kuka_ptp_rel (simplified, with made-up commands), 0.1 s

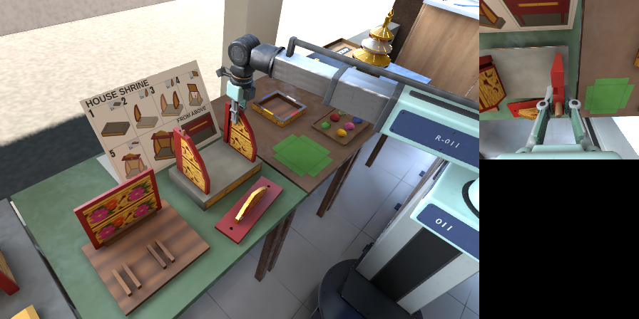R joints 78 91 111 136 0 -91 12, 196 -691 189, 0 0 -100, -100 0 0, 13. Torso joints 657. Base. Camera 774 -180 772, -54 -45 -71, -70 71 9

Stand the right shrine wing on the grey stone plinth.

PTP_REL {A1 -0.01, A2 -0.03, A3 -0.2, A4 -0.1, A5 -0.05, A6 0.08, A7 0.01}
GRIP(44.6)
